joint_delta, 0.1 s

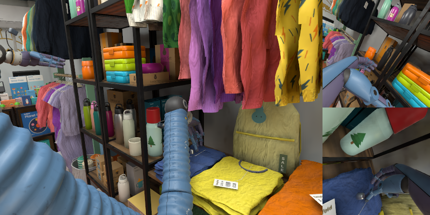R joints 28 27 7 103 0 -92 3, 731 -598 59, -6 -33 -94, 94 -34 6, 32, tips 15 18 144, 24 64 143, 6 65 142, -9 31 70. L joints 50 3 -12 116 26 -80 79, 775 1 446, 35 -89 -29, -94 -35 -4, 116, tips 15 27 139, 23 -111 142, 6 -111 142, -11 -111 137. Torso joints 320. Camera -141 -516 444, 97 8 -23, 7 -100 -5

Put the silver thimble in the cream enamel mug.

R508505501526515471486501t500499500i500500500m500500500r500500499
